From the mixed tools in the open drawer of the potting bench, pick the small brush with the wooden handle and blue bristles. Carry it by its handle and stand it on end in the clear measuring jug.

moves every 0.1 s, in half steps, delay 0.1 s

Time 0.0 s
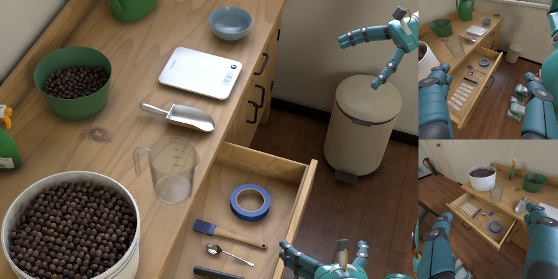C549 R593753530417545469465500594126t500425646i512574647m488574647e673782588 L561763413491550586600502509126t500575645i512426647m488426647e584796325

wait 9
R498504501t500501500i500499500m500499500
R489522505498500496500t500509500i500491500m500491500
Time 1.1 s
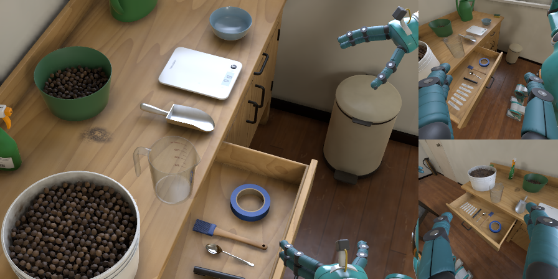C549 R593753530417545469465500594126t500425646i512573647m488573647e673782588 L561763413491550586600502509126t500575645i512426647m488426647e584796325

R479546512496502491500t500512500i500488500m500488500
R470568517492502488500t500511500i500489500m500489500
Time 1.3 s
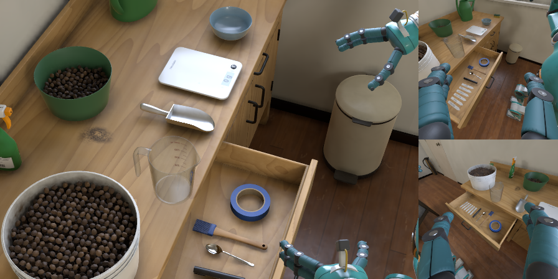C549 R592756531417547468465502594121t500430646i512569647m488569647e672783588 L561763413491550586600502509126t500575645i512426647m488426647e584796325

R464582517491502486500t500508499i500490499m500490499
R460590515492502484500t500507500i500489500m500489500
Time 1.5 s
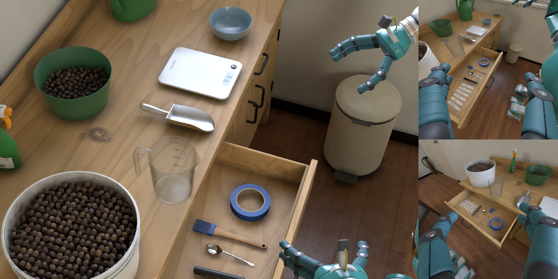C549 R587767533420550467466508594105t500438646i512560647m488560647e672790589 L561763413491550586600502509126t500575645i512426647m488426647e584796325

R459590511494502483500t500506500i500489500m500489500
R458592509494502483500t500506500i500488500m500488500
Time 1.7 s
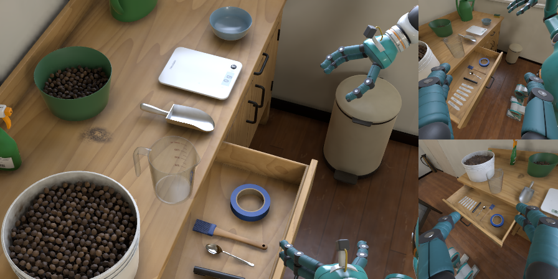C549 R583776534423555466467512594094t500442646i512553647m488553647e672794589 L561763413491550586600502509126t500575645i512426647m488426647e584796325

R459592507493504481500t500507500i500489497m500489497
R458592500493504481500t500507500i500489493m500489493
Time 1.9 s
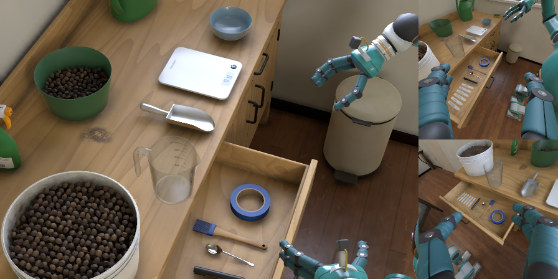C549 R579784535426558465469516594087t500445646i512548647m488548647e672795589 L561763413491550586600502509126t500575645i512426647m488426647e584796325

R460590495495504480500t500508500i500488487m500488487
R467576491497504484500t500509498i500488486m500488486
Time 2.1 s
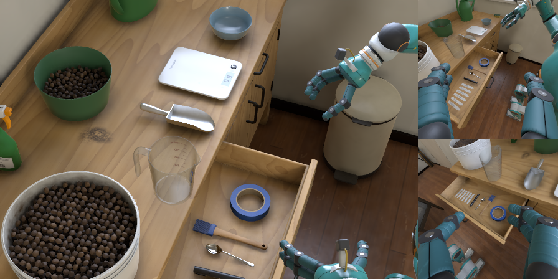C549 R575794534430562465471521594075t500449646i512540643m488540643e672794589 L561763413491550586600502509126t500575645i512426647m488426647e584796325

R472558489498504487500t500509494i500489490m500489490e498444496
R474550488497502488500t500509491i500491495m500491495e495434494
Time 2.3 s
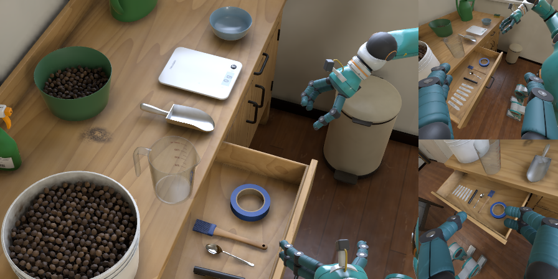C549 R571804533434567465475523594058t500456644i512531632m488531632e671787588 L561763413491550586600502509126t500575645i512426647m488426647e584796325

R477548489497504488500t500510488i500497499m500497499e480460496
R479546488499504489500t500511489i500497500m500497500e461518506
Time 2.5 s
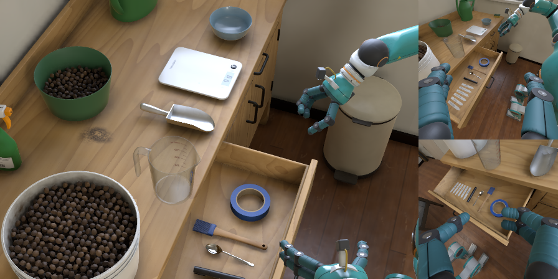C549 R568809532437569465477526594048t500462637i512527631m488527631e670782588 L561763413491550586600502509126t500575645i512426647m488426647e584796325

R479546484499504489500t500510492i500498500m500498500
R479548479498504487500t500508496
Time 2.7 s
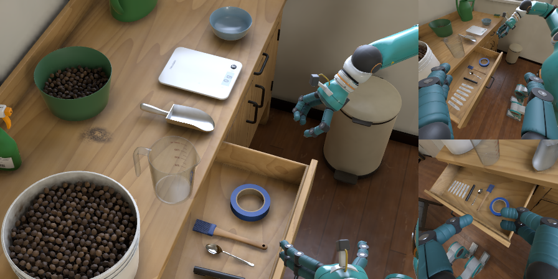C549 R567813530438571466478526594042t500467632i512527631m488527631e667784588 L561763413491550586600502509126t500575645i512426647m488426647e584796325

R474556470499506485500t500499503i500497499m500497499
R467568458502508481500t500493504i500499500m500499500
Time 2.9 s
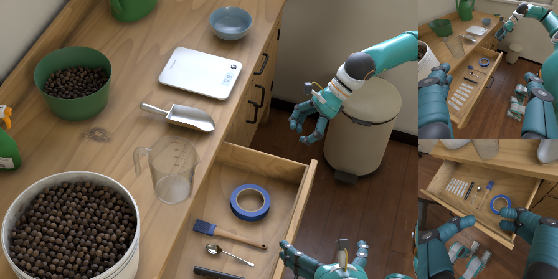C549 R564818528442574466481528594036t500472629i512525631m488525631e660790589 L561763413491550586600502509126t500575645i512426647m488426647e584796325

R460574446504510480500t500502499
R461572439506512480500t500505497i500501500m500501500
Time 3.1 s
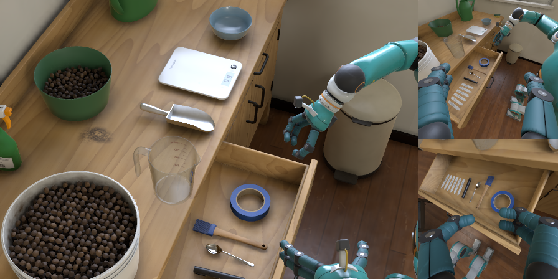C549 R560826523446578469486528595040t500468633i512524630m488524630e651798588 L561763413491550586600502509126t500575645i512426647m488426647e584796325

R462570434507514481500
R461566432509516482500
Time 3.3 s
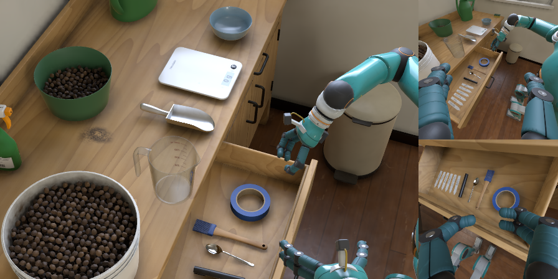C549 R555836514452584474495526596035t500473630i512525630m488525630e633807582 L561763413491550586600502509126t500575645i512426647m488426647e584796325

R460566431511518486500
R458566431514520489500
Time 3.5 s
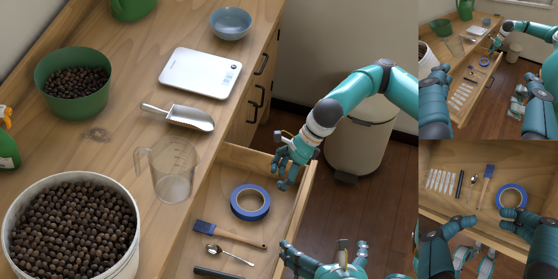C549 R552841509455587479501524597034t500474630i512525630m488525630e627810578 L561763413491550586600502509126t500575645i512426647m488426647e584796325

R454568438515522490500
R449570445516524492500e420520421
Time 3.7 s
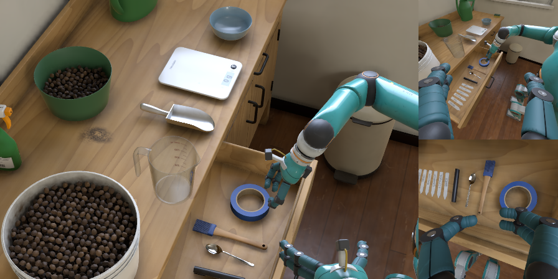C549 R546851500458590490511516598034t500474629i512525630m488525630e612816566 L561763413491550586600502509126t500575645i512426647m488426647e584796325

R448572456518524496500e432516424
R445572469519524498500
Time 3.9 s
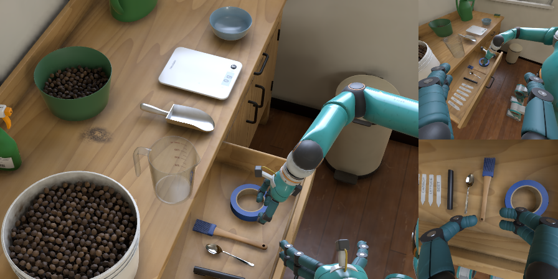C549 R540859495459591500521509597034t500474629i512525630m488525630e604818558 L561763413491550586600502509126t500575645i512426647m488426647e584796325

R453564481515520499500
R465548492512516501500
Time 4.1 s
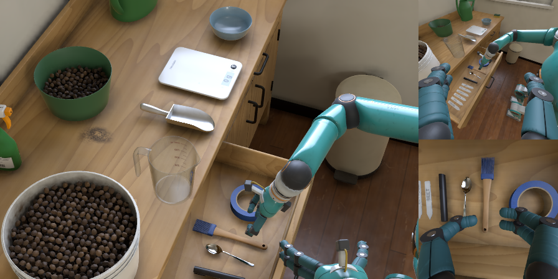C549 R536864493460591507527504596034t500474629i512525630m488525630e601819553 L561763413491550586600502509126t500575645i512426647m488426647e584796325

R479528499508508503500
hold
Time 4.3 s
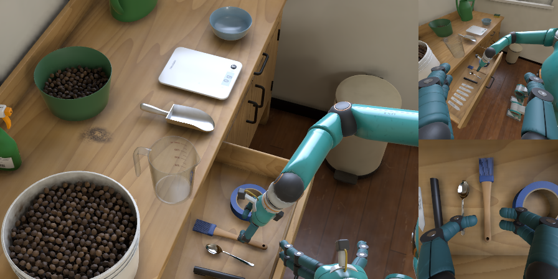C549 R532869493460591514532500595034t500474629i512525630m488525630e598821547 L561763413491550586600502509126t500575645i512426647m488426647e584796325

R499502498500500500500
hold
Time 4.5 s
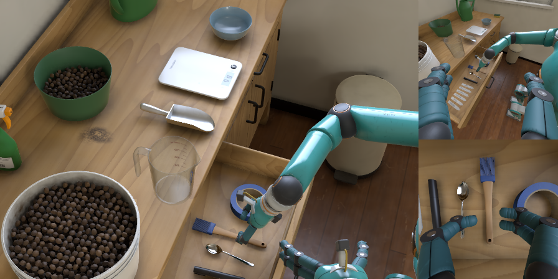C549 R532869493460591514532500595034t500474629i512525630m488525630e598821547 L561763413491550586600502509126t500575645i512426647m488426647e584796325

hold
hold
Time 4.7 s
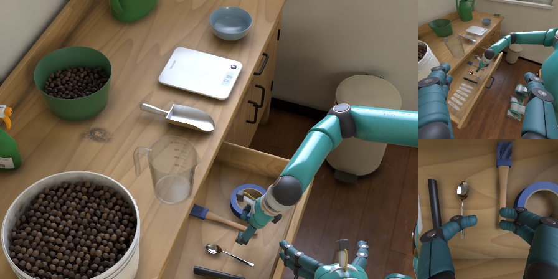C549 R532869493460591514532500595034t500474629i512525630m488525630e598821547 L561763413491550586600502509126t500575645i512426647m488426647e584796325

R494500516498502496500
R488500530496502491500
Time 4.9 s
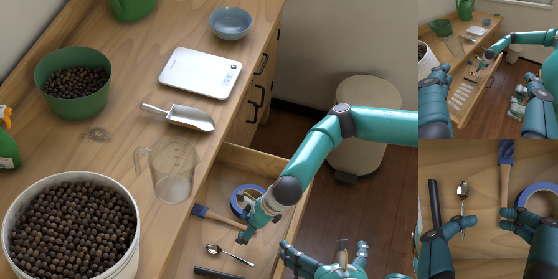C549 R532869493460591513532500595034t500474629i512525630m488525630e598821547 L561763413491550586600502509126t500575645i512426647m488426647e584796325

R486498536497502488500
R487498533497502490500
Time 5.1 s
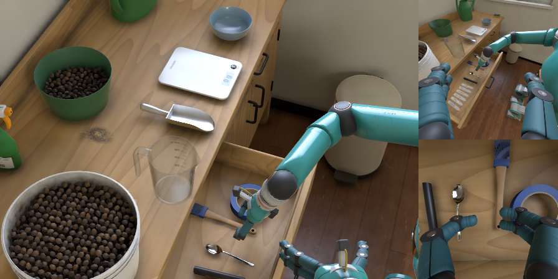C549 R530869497464593512533500594034t500474629i512525630m488525630e598821548 L561763413491550586600502509126t500575645i512426647m488426647e584796325

R492500520497502495500
hold
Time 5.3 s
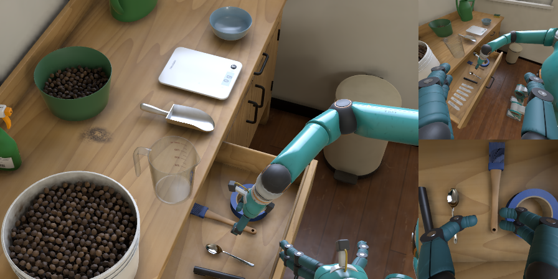C549 R529869500468594512534500594034t500474629i512525630m488525630e598819549 L561763413491550586600502509126t500575645i512426647m488426647e584796325

R500500500
hold
R502500499
R503506492497502495500
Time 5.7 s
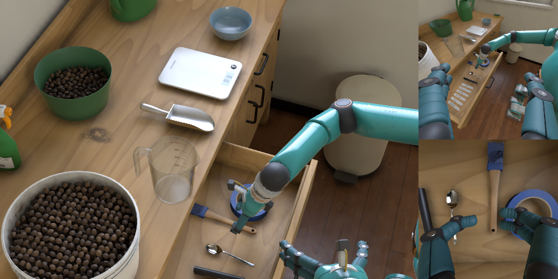C549 R529869500468594512534500594034t500474629i512525630m488525630e598819549 L561763413491550586600502509126t500575645i512426647m488426647e584796325

R505512482497502488500
R505518473493504481500
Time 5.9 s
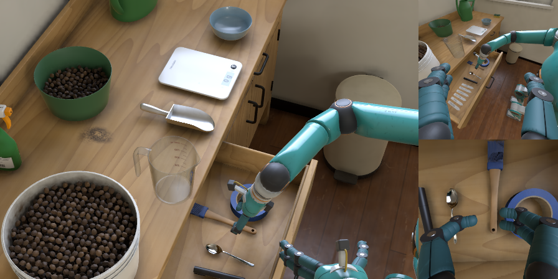C549 R529870500469594511535500594034t500474629i512525630m488525630e598819549 L561763413491550586600502509126t500575645i512426647m488426647e584796325

R507522472490506476500
R507524477489506472500
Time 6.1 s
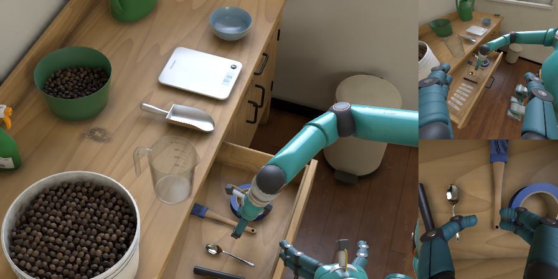C549 R530872496478597508537500593034t500474629i512525630m488525630e595820543 L561763413491550586600502509126t500575645i512426647m488426647e584796325

R503524483489506472500
R501522488489504477500
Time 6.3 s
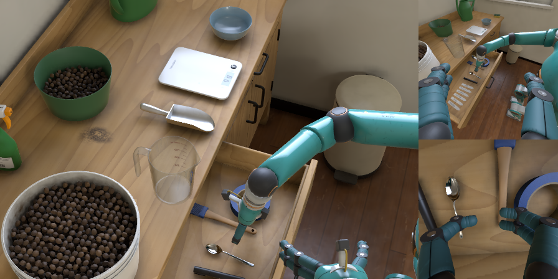C549 R531875494489599505539500592034t500474629i512525630m488525630e594821540 L561763413491550586600502509126t500575645i512426647m488426647e584796325

R501520493491504482500
R501518497
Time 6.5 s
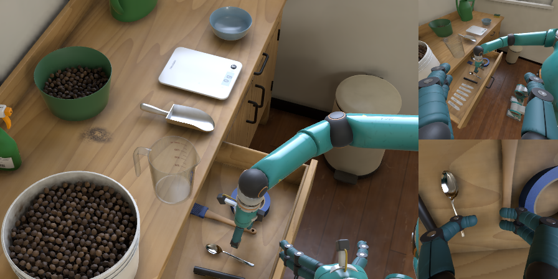C549 R532877493496600502540500592034t500474629i512525630m488525630e593821538 L561763413491550586600502509126t500575645i512426647m488426647e584796325

R500516500
R501512502500500500500
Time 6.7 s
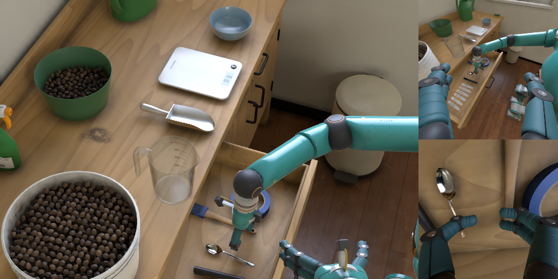C549 R532879492500600500541500591034t500474629i512525630m488525630e593822536 L561763413491550586600502509126t500575645i512426647m488426647e584796325

R500504500
hold
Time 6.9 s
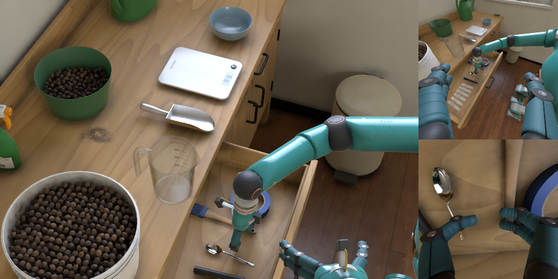C549 R532880492500600500541500591034t500474629i512525630m488525630e593822536 L561763413491550586600502509126t500575645i512426647m488426647e584796325

hold
R504500509
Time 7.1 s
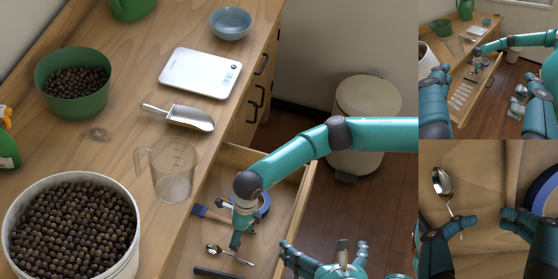C549 R532880492500600500541500591034t500474629i512525630m488525630e593822536 L561763413491550586600502509126t500575645i512426647m488426647e584796325

R507500519
R509500522
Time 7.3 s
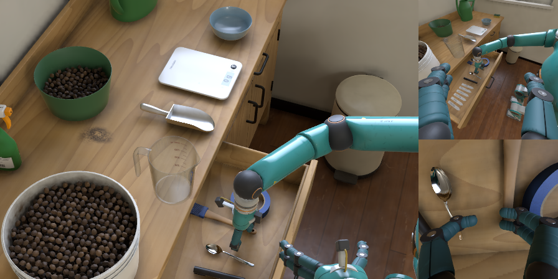C549 R532880494500600500541500591034t500474629i512525630m488525630e594822538 L561763413491550586600502509126t500575645i512426647m488426647e584796325

R510500520
R510500522
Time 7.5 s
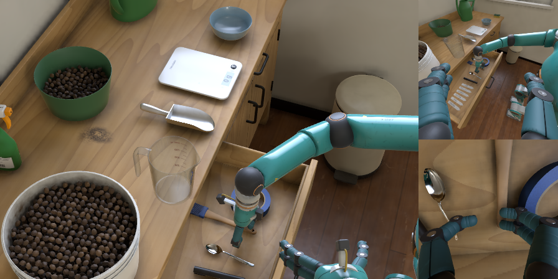C549 R533880496500600500541500591034t500474629i512525630m488525630e595822540 L561763413491550586600502509126t500575645i512426647m488426647e584796325

R510500522
R510500522
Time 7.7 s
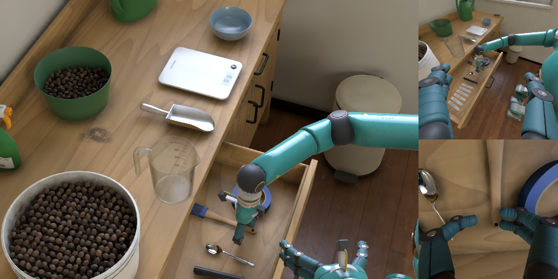C549 R535880499500600500541500591034t500474629i512525630m488525630e596822542 L561763413491550586600502509126t500575645i512426647m488426647e584796325

R508500521
R504500513
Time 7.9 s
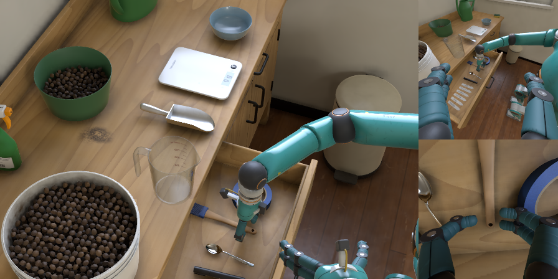C549 R536880501500600500541500591034t500474629i512525630m488525630e597822544 L561763413491550586600502509126t500575645i512426647m488426647e584796325

R502502504
R498508492
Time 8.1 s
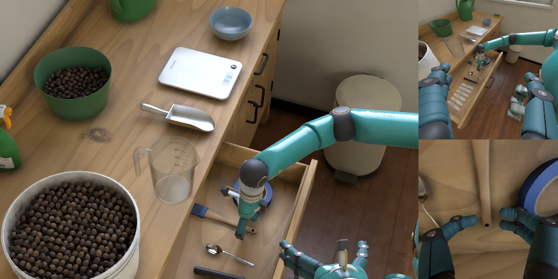C549 R536880502500600500541500591034t500474629i512525630m488525630e597822545 L561763413491550586600502509126t500575645i512426647m488426647e584796325

R493512486
R495514489
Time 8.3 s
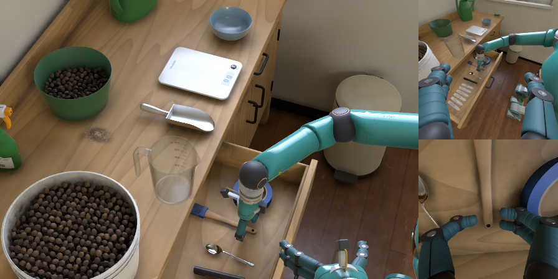C549 R535881500500600500541500591034t500474629i512525630m488525630e597823544 L561763413491550586600502509126t500575645i512426647m488426647e584796325

R498514496
R500514500
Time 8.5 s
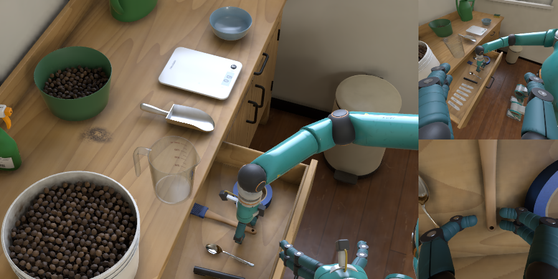C549 R535883500500600500541500591034t500474629i512525630m488525630e597824543 L561763413491550586600502509126t500575645i512426647m488426647e584796325

R500510500
R500508500
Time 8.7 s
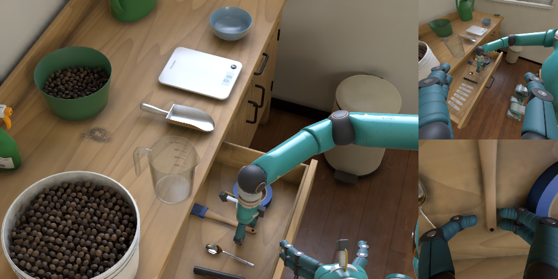C549 R535883500500600500541500591034t500474629i512525630m488525630e597824543 L561763413491550586600502509126t500575645i512426647m488426647e584796325

Ri500500501m500500501
R500508500
hold
Rt500503500i500497501m500497501
R500504500t500504500i500496501m500496501
R500500500i500496501
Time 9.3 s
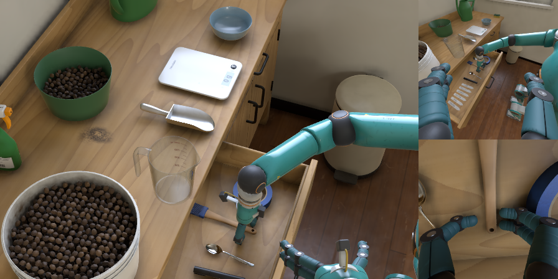C549 R535884500500600500541500591031t500476629i512524630m488524630e596824543 L561763413491550586600502509126t500575645i512426647m488426647e584796325

Rt500503501i500496501m500496501
Rt500502500i500495500m500495500
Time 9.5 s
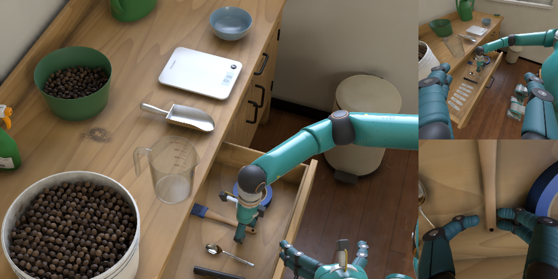C549 R535883500500600500541500591027t500477629i512522630m488522630e596824543 L561763413491550586600502509126t500575645i512426647m488426647e584796325

Rt500502500i500495500m500495500
Rt500503500i500495500m500495500
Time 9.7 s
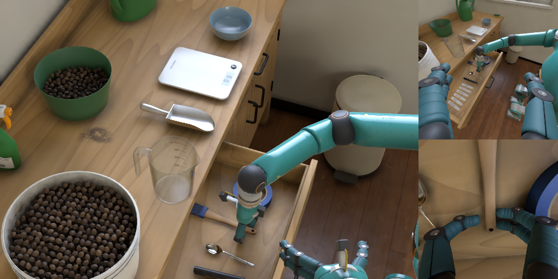C549 R535883500500600500541500591024t500479630i512519630m488519630e596824543 L561763413491550586600502509126t500575645i512426647m488426647e584796325

Rt500503500i500495500m500495500
Rt500504500i500495500m500495500
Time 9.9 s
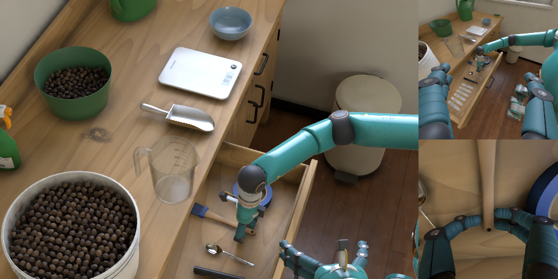C549 R535883500500600500541500591020t500480629i512517630m488517630e597824543 L561763413491550586600502509126t500575645i512426647m488426647e584796325

Rt500504500i500495500m500495500
Rt500501500i500500501m500495500
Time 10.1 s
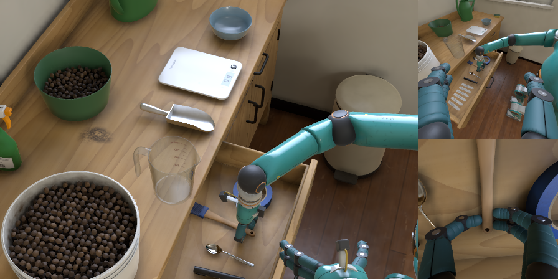C549 R535883500500600500541500591015t500482630i512514630m488514630e597824543 L561763413491550586600502509126t500575645i512426647m488426647e584796325

Rt500501499i500499499m500499499
Rt500506496i500495497m500496497
Rt500511493i500491495m500493495
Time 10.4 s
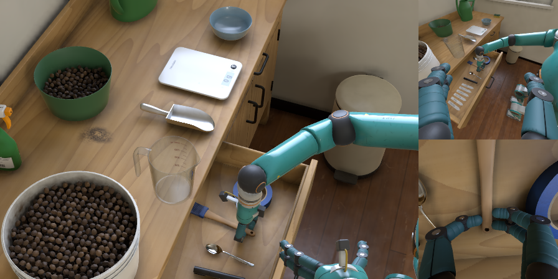C549 R535883500500600500541500591014t500482629i512514630m488513630e597824543 L561763413491550586600502509126t500575645i512426647m488426647e584796325

Rt500512493i500490495m500491495
Rt500512494i500490495m500490496
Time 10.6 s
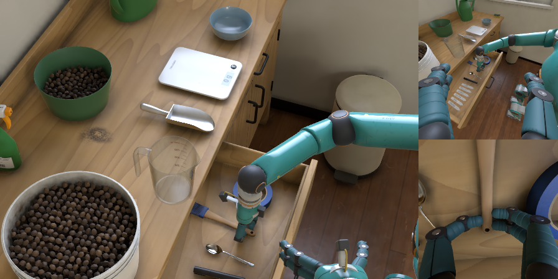C549 R535884500500600500541500591012t500484628i512513630m488512629e597824543 L561763413491550586600502509126t500575645i512426647m488426647e584796325

hold
R500498500i500490495
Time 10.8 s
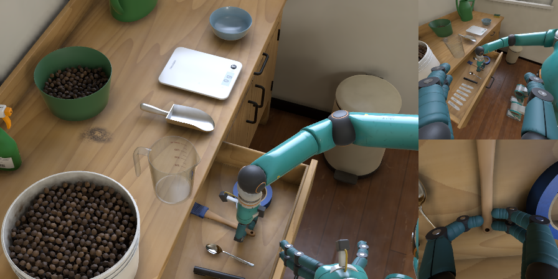C549 R535883500500600500541500591011t500484628i512513630m488512630e597824543 L561763413491550586600502509126t500575645i512426647m488426647e584796325

R502488499
R505476497
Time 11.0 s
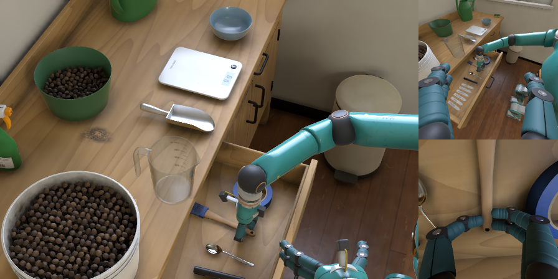C549 R535883500500600500541500591011t500484629i512513630m488512630e597824543 L561763413491550586600502509126t500575645i512426647m488426647e584796325

R517464494
R529458491500502500500
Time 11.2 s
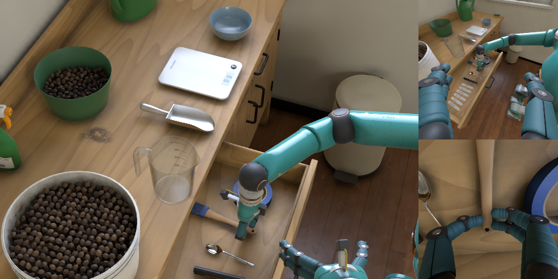C549 R536880499500600500541500591011t500484629i512512630m488511630e596823543 L561763413491550586600502509126t500575645i512426647m488426647e584796325

R540456485500510500500t500513493i500490496m500491496
R549456481499520498500
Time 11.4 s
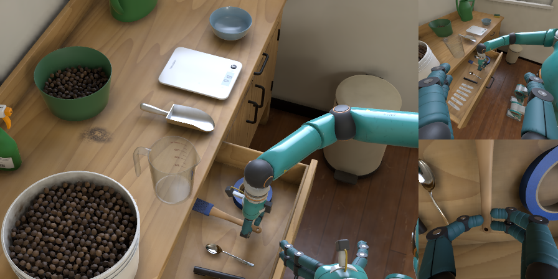C549 R541874497499600500544500590010t500484630i512511630m488510629e598821547 L561763413491550586600502509126t500575645i512426647m488426647e584796325

R546444485499530498500
R534430488499536498500e494464516
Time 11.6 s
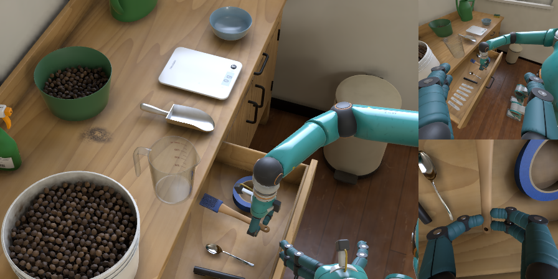C549 R545870496500600500550500586010t500484630i512511630m488511630e598821548 L561763413491550586600502509126t500575645i512426647m488426647e584796325

R521418492500538500500e488432521
R509414496502538499500e484414517
